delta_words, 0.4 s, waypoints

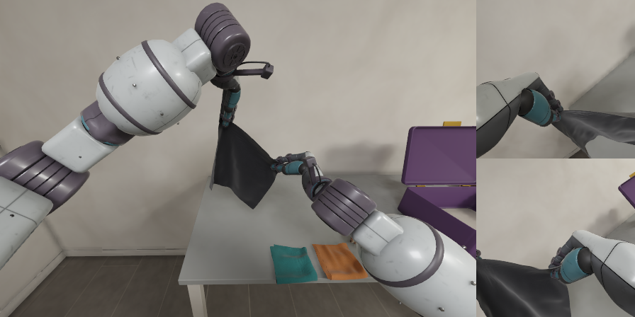R 128 251 503, -64 34 69, 67 -21 71, 0, tips 21 53 153, 32 64 155, 6 61 155. L -37 114 558, -17 95 25, -8 24 -97, 0, tips 20 -50 154, 33 -63 155, 6 -62 155. Base. Head 0 24. Camera 1389, 0 41 91, 100 0 0

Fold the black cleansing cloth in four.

R left 6 up 12 near 18 tipnear 6 ccw 9 tipright 11t503526489i496483492m501491495 L left 29 down 17 near 30 tipnear 3 tipright 9t504472488i495519492m500508496 B500500500
